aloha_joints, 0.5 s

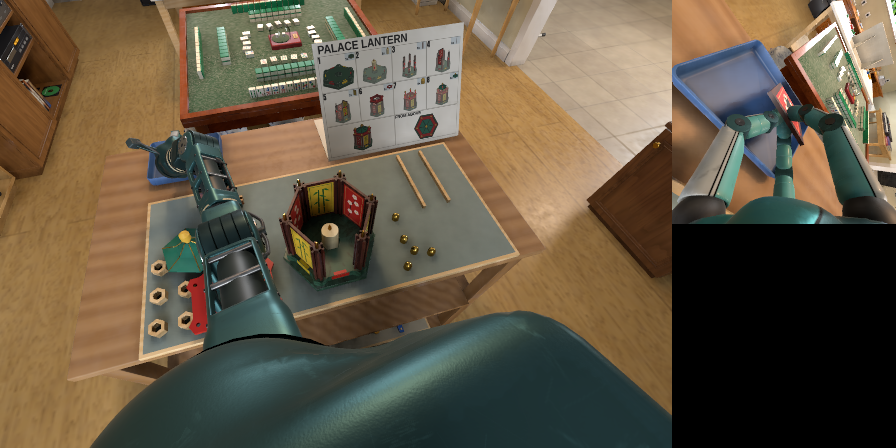R joints 10 54 38 43 -55 38, 827 -84 82, 84 -21 -50, -5 -95 32, 1, tips 0 -7 151, 11 6 153, -6 3 151. Torso joints 585. Base. Head -37 57. Camera 86 -42 667, 43 -33 -84, -60 -80 0
[0.182, 0.941, 0.660, 0.748, -0.968, 0.671, 0.00, 0.000, -0.007, 0.151, 0.011, 0.006, 0.153, -0.006, 0.003, 0.151, 0.585, 0.000, 0.000, 0.000, -0.644, 0.996]

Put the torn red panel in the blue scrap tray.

[0.183, 0.943, 0.604, 0.782, -0.926, 0.628, 0.08, 0.000, -0.018, 0.152, 0.016, 0.009, 0.152, -0.016, 0.009, 0.152, 0.585, 0.000, 0.000, 0.000, -0.644, 0.996]
